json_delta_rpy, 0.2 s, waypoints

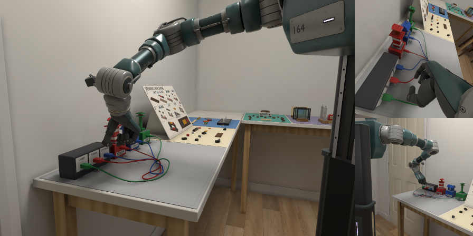R 530 -267 85, 35 -8 -93, -66 -72 -19, 12, tips 18 28 107, 17 66 108, 6 43 74, -10 40 66, -21 39 59. Base. Camera 524 428 281, -27 -95 -15, -96 27 1

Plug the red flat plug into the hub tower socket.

{"arm": {"position": {"x": -29.1, "y": 20.9, "z": 24.9}, "rotation": {"roll": 0.0, "pitch": 0.1, "yaw": -0.1}, "thumb": {"thumb_x": 0.0, "thumb_y": -0.1, "thumb_z": 0.0}, "index": {"index_x": -0.1, "index_y": -0.4, "index_z": -0.1}, "middle": {"middle_x": 0.0, "middle_y": 0.3, "middle_z": -0.3}, "ring": {"ring_x": -0.1, "ring_y": 0.0, "ring_z": 0.1}, "little": {"little_x": 0.4, "little_y": 0.2, "little_z": -0.2}}}
